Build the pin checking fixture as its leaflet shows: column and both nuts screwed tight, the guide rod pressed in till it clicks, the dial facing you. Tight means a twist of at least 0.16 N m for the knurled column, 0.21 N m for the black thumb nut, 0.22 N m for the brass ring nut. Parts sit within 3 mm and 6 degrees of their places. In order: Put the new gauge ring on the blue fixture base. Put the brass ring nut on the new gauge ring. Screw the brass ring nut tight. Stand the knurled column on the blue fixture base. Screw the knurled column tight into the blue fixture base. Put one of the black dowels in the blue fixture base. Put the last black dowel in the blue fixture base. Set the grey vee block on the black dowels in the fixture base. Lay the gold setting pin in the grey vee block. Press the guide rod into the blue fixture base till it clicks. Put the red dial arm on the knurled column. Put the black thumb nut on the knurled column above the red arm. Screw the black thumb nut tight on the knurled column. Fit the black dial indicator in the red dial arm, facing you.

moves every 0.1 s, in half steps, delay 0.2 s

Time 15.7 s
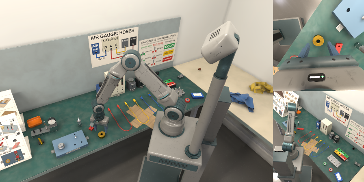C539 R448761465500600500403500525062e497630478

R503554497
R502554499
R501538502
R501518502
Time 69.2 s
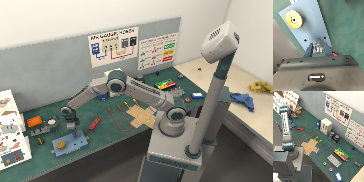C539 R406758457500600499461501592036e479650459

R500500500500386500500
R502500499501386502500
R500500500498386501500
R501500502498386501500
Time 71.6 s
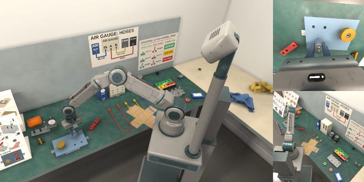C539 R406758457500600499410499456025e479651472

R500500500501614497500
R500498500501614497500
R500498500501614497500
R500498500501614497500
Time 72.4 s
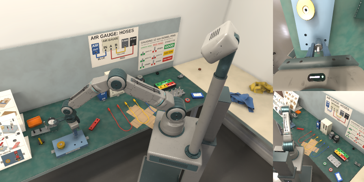C539 R406758457500600499459501591025e479649457

R500498500499616498500
R500498500499614498500
R500498500500614500500
R500498500502614499500e500510456
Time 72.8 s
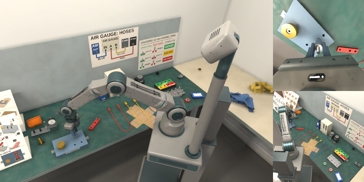C539 R406758457500600499538501592025e479650450

R500498500501614497500
R500498500502614499500
R500498500502614499500
R500498500502614499500
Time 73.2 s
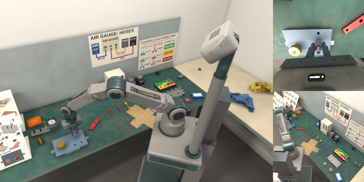C539 R406758457500600499593500537025e479652442

R501498502502614499500
R501498502501614497500
R501498502501614497500
R503496501501590497500
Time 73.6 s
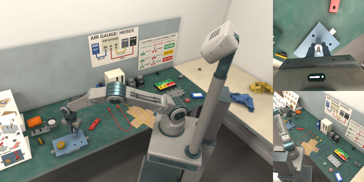C539 R406758457499600499595500468025e479654437

R502496499501548497500
hold
hold
R502496499500500500500
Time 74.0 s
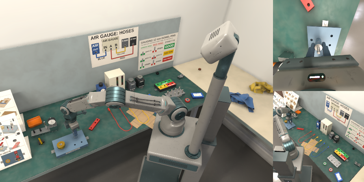C539 R406758457500600499559500419025e479656433

hold
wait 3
R503496501500500500515
R503496501500500500511
hold
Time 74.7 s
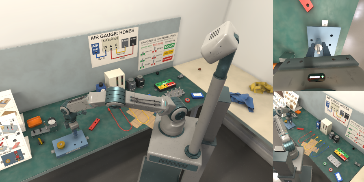C539 R406758457500600499559500419041e479656433

R500502500
R500502500499492498500
R500500500500456500500
R500500500500416500500
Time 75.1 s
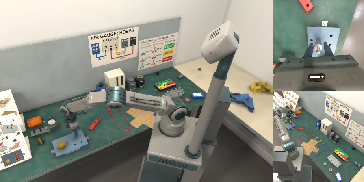C539 R406758457500600499560499420036e479656433

R501500502500394500500
R499500503498388501500e499490527
R500500500498388501500
R500500500500388500500
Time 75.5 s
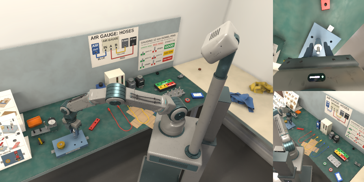C539 R406758457500600499597500474036e479653438

R501498502500390500500
R500498500498390501500
R500500500498388501500
R500500500500388500500
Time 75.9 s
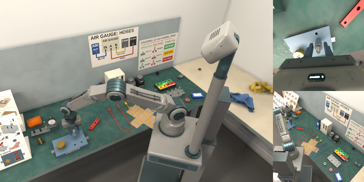C539 R406758457500600499591500541036e479652442

R500500500500388500500
R500498500500390500500
R501500502498390501500
R500500500498388501500
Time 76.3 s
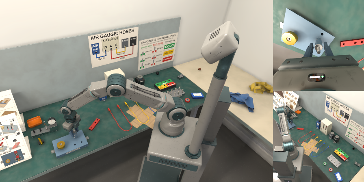C539 R406758457500600499526500597036e479650451

R500500500500388500500
R500500500501388502500
R500500500500390500500
R501500502498390501500
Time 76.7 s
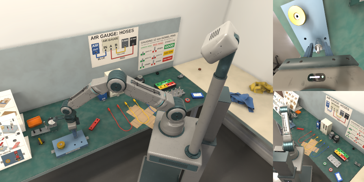C539 R406758457500600500459500591036e479649457

R500500500498388501500
R502500499500388500500
R500500500500388500500
R500500500500390500500
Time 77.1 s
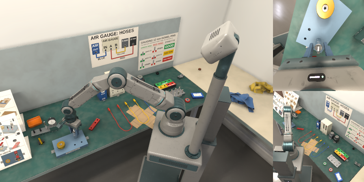C539 R406758457500600499403500526036e479650466

R499500503498390501500
R500500500498396501500
R500500500500432500500
R502500499500472500500
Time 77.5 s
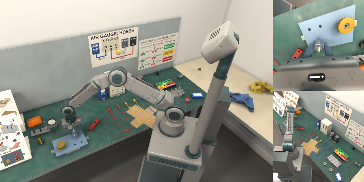C539 R406758457500600499413500451036e479652473

hold
hold
R500500500500502500480
hold
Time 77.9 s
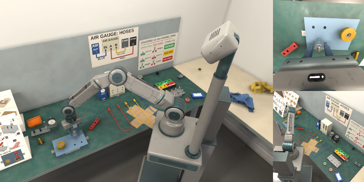C539 R406758457500600499419500441036e479652474

hold
hold
R500500500500506500500
R500500500500542500500
R500500500500584500500
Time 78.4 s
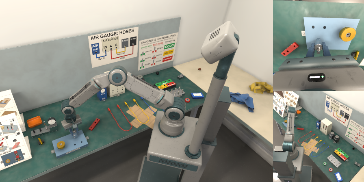C539 R406758457500600499418500442025e479652474

R500500500500608500500
R500500500502612499500
R500500500502612499500
R500498500502610499500
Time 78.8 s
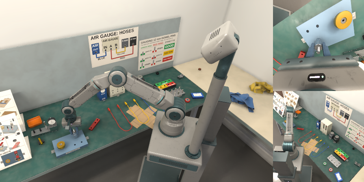C539 R406758457500600499400500505025e479651468

R500498500502610499500
R500498500501612497500
R500498500501612497500e498500457
R500498500499612498500
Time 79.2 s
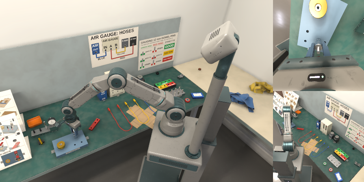C539 R406758457500600499433500574025e479649461

R500498500499612498500
R500498500499612498500
R500498500499610498500
R502498499499610498500
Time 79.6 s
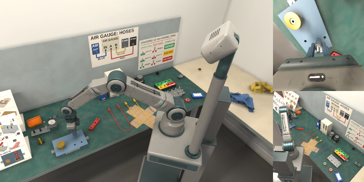C539 R406758457500600499505501600025e479649453

R502498499500612500500
R502498499502612499500
R500498500499612498500
R500498500499612498500
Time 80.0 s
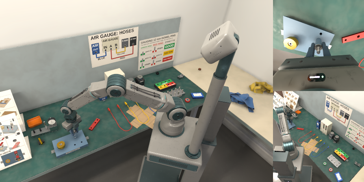C539 R406758457499600499567501574025e479650448

R500498500502610499500
R500498500502610499500
R500498500502612499500
R502498499501612497500
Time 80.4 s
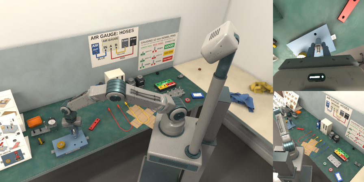C539 R406758457500600499600500505025e479652442

R502498499501612497500
R502498499501604497500
R500496500499568498500
hold
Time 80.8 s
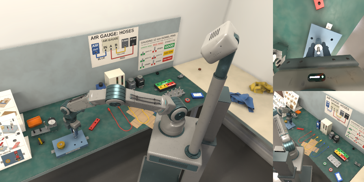C539 R406758457500600499568500427025e479655434

R500496500500504500500
hold
hold
R502496499500500500514
R502496499500500500511e499504494
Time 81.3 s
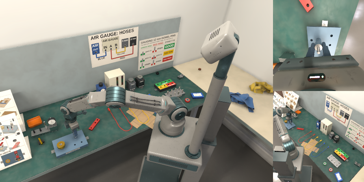C539 R406758457500600499559500419025e479656433

hold
R500502500
R499502503500492500500
R501502502500456500500
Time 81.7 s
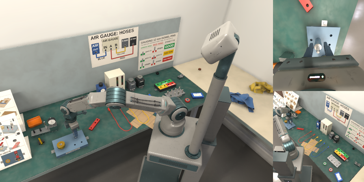C539 R406758456500600499559500419036e479656432

R501500502500416500500
R500500500500394500500
R501498502500390500500
R500500500500388500500
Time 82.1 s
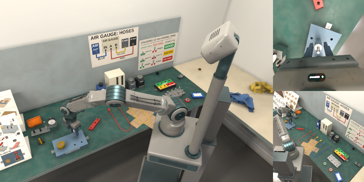C539 R406758457500600499590500456036e479654436

R502500499500388500500
R500500500498388501500
R500498500498390501500
R501500502500390500500
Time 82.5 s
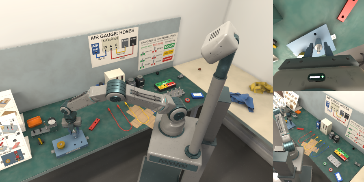C539 R406758457500600499595500532036e479652443

R500500500500388500500
R500500500500388500500
R500498500498388501500
R500500500500390500500
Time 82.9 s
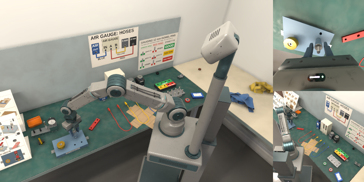C539 R406758457500600499544501590036e479650450

R500500500500390500500
R500500500500388500500e500498529
R501500502498388501500
R500500500500388500500
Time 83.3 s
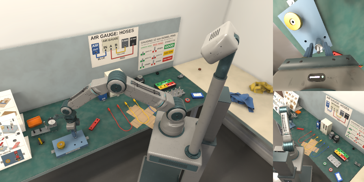C539 R406758457500600499468501595036e479649457

R501500502500390500500
R500500500500390500500
R502500499498388501500
R500500500498388501500
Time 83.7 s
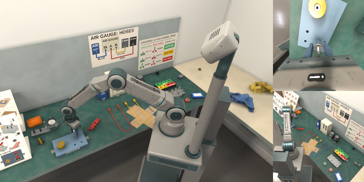C539 R406758457500600499411500545036e479650464

R500500500500388500500
R500500500501390502500
R500500500498396501500
R501500502500432500500
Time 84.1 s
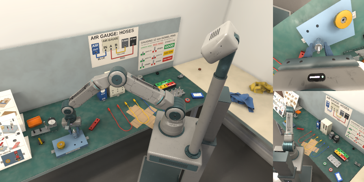C539 R406758457500600499405500468036e479651471

R500500500500472500500
hold
hold
R501500502500502500480
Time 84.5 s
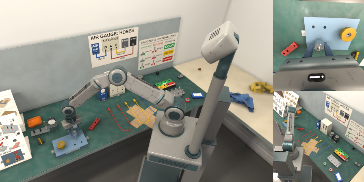C539 R406758457500600499419500441036e479652474

hold
R500500500
hold
R500500500500508500500
R500500500500544500500
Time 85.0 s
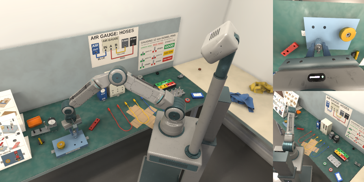C539 R406758457500600499419500441025e479652474

R500500500500584500500
R500500500500606500500
R500500500500610500500
R500500500500612500500
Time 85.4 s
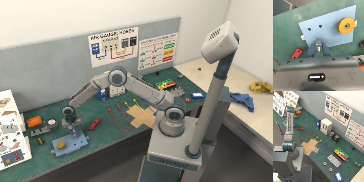C539 R406758457500600499401500486025e479651470

R500498500502612499500
R500498500501612497500
R500498500499612498500
R500498500499612498500
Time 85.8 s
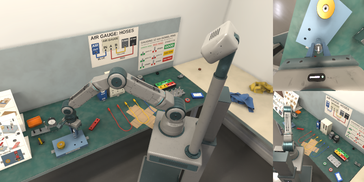C539 R406758457500600499420500560025e479650463

R500498500499610498500
R500498500501610497500e500502456
R502498499501612497500
R502498499499612498500
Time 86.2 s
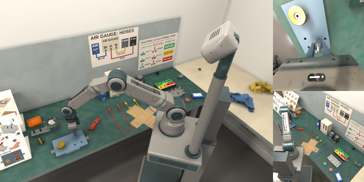C539 R406758457500600499485501599025e479649455

R502498499500612500500
R500498500500612500500
R500498500500612500500
R502498499500610500500
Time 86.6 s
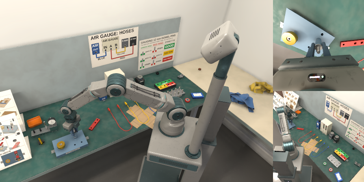C539 R406758457500600499552501585025e479650449

R502498499499610498500
R502498499499612498500
R500498500501612497500
R500498500502612499500
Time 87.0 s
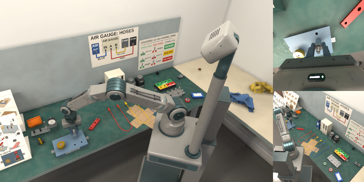C539 R406758457500600499599501514025e479652441

R500498500502612499500
R500498500501612497500
R502498499499612498500
R502498499500612500500
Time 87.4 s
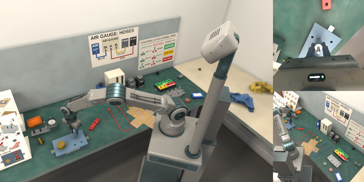C539 R406758457500600499580500440024e479655435

R502498499501606497500
R502498499499570498500
R502498499499530498500
hold
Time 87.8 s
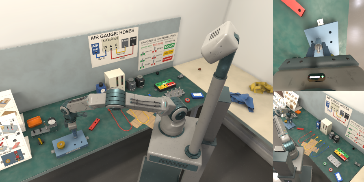C539 R406758457499600500526500403026e479658430

hold
R503498501499538498500
R503498501499568498500e500516480
R502500499500556500500
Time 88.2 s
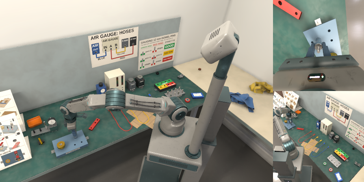C539 R406758457500600500522500402026e479658430

hold
hold
R502500499499502498492
hold
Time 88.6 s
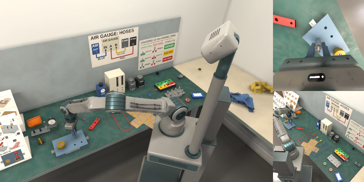C539 R406758457500600500491500400024e479660427

hold
R502500499500502500515
hold
hold
hold
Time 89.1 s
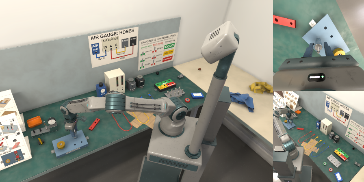C539 R406758457500600500490500400039e479660427

R499496503
R498480501
R500458500
R500438500
R501428502500500500485
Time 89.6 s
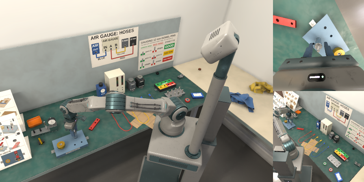C539 R406754457500600500490500401039e480658427

R500442500
R502464499
R500486500
hold
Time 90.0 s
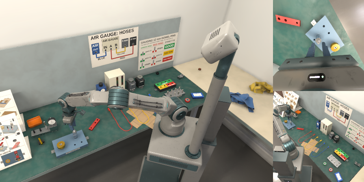C539 R406743457500600499490499401024e482652427

hold
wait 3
B499500503
B495500513
B490500530
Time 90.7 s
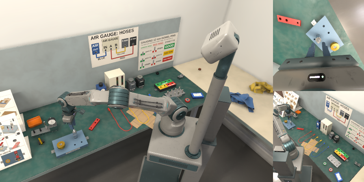C539 R406742457500600500490500401024e483652427

R503498497 B485499549
B481499567
B478498578
R502498499 B476498585
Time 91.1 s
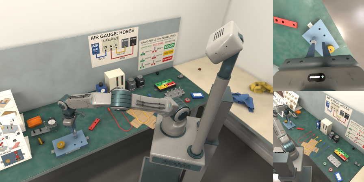C539 R411742443500600499497499400024e491652417

R501500498 B474497590
R500500498500498500500 B474497589
R500500500 B475497586
B478497576
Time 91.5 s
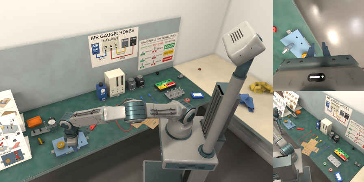C539 R426742408500600500517500402024e510652398

B481498563
R498500502 B485498548
R498500504 B490498531
R498500504 B496499514
